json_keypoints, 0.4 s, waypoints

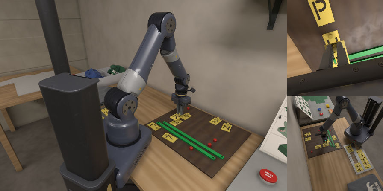R 437 -171 82, 0 -3 -100, -42 -91 2, 11. Base. Camera -420 -342 625, 80 40 -45, 44 -90 -1
{"arm": {"points": [436.4, -167.1, 201.5, 443.4, -156.5, 81.1, 430.5, -184.6, 81.9]}, "base": [0.0, 0.0, 0.000]}

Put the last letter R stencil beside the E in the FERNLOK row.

{"arm": {"points": [403.1, -19.1, 202.1, 409.2, -9.7, 81.8, 398.0, -34.2, 82.4]}, "base": [-0.1, 0.0, 0.000]}
